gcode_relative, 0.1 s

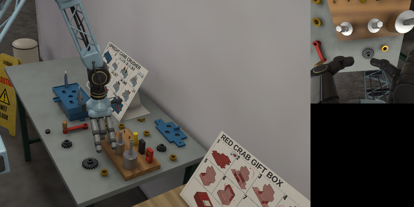R 556 135 137, 0 0 -100, -15 -99 0, 42, tips 0 -34 158, 30 125 157, 0 31 160, -30 124 157. Base. Camera 86 -879 973, 51 69 -52, 83 -54 10

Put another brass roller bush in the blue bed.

G91 G1 X-4.1 Y-19.8 Z-13.1 A0.1 B0.1 C-4.7 S42.0
